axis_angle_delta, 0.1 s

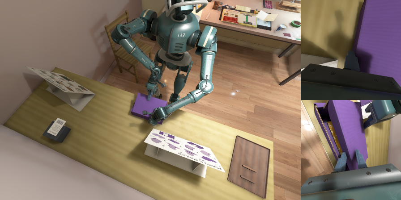R 456 4 126, 57 7 -82, 82 7 57, 29. L 587 76 61, 4 -34 -94, -100 -10 -1, 0. Base. Camera 865 234 1007, -40 -22 -89, -45 89 -2

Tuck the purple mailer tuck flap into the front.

right position: -0.1 0.0 -1.0; rotation: 0.01 -1.00 -0.09 3.5; gripper: 2.7
left position: -0.1 -0.1 0.0; rotation: -0.36 0.77 -0.53 0.4
base: 0.0 0.0 0.0
